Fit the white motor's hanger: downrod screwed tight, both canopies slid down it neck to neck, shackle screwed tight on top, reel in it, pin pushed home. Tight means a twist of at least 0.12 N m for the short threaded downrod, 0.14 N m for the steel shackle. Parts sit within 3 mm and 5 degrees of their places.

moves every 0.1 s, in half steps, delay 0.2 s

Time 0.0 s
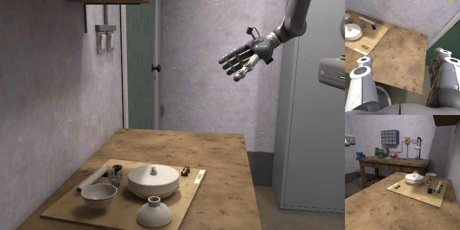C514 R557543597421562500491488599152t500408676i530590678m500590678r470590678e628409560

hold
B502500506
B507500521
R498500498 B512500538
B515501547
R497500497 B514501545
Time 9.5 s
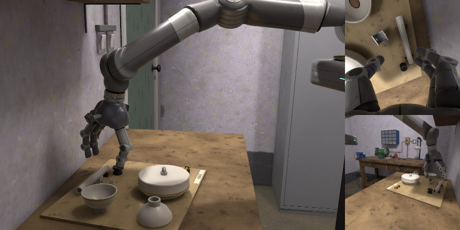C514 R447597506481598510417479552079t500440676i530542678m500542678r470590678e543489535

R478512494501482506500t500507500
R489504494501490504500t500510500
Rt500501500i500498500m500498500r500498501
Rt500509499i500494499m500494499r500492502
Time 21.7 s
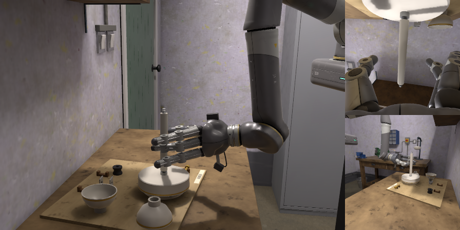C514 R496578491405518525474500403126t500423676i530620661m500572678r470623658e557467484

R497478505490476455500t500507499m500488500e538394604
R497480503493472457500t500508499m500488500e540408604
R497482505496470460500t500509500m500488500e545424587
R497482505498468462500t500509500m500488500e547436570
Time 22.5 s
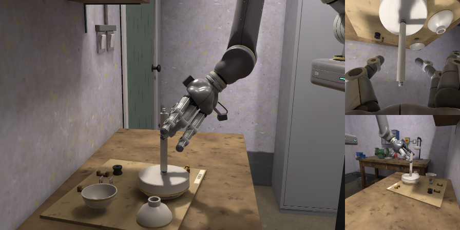C514 R495571491430571490513499401079t500440676i530619662m500542678r470623658e572430520

R492486502510458469500t500512500m500495500
R493488504511460473500t500512500m500497500
R494488501511460475500t500512500
R494490501512460477500t500512500
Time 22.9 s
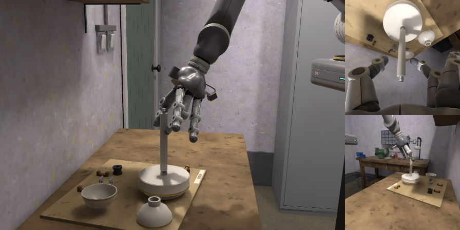C514 R494568492455586478542499409055t500452676i530619662m500530678r470623658e576426529

R494490501512464481500t500502499m500496499e484516501
R496492499513466483500t500508498i500503498m500485496r500499501
R495492497513466485500t500505500i500505495m500500501r500501499
R495494497514466487500t500507499i500503497m500494499r500500499
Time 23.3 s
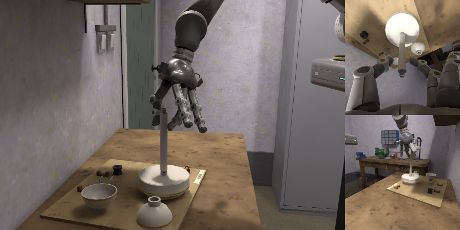C514 R494565492476594477567498426041t500464676i530619662m500528678r470623658e574428533

R496494499514466489500t500502501i500503497m500508502r500502498
R497494497514466489500i500502498r500504496
R497494497516466490500m500506501r500503497
R499494496517468492500r500505496
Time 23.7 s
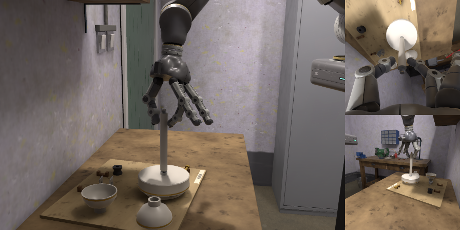C514 R494564492491598482584498446030t500470675i530623658m500522677r470621661e570432531

R500492498515468493500r500503497
R500494498513468495500r500505496
R500496498511476496500
R500496498508486498500r500503497
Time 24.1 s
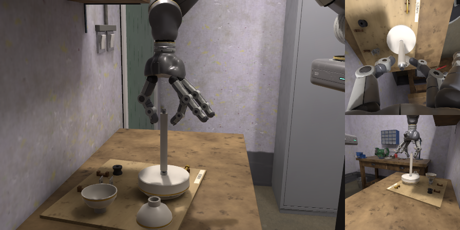C514 R494562491501600493595497469036t500469676i530624657m500528678r470622660e567435526

R500498500504494499500
hold
hold
hold
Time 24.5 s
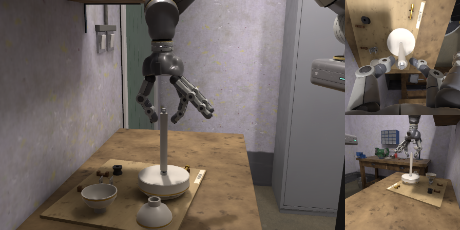C514 R494562491503600499598496482036t500469676i530624657m500528678r470625657e566436524

hold
R500500500t500503500m500498500
Rt500511500m500489500
Rt500512500m500488500
Rt500502500m500499500
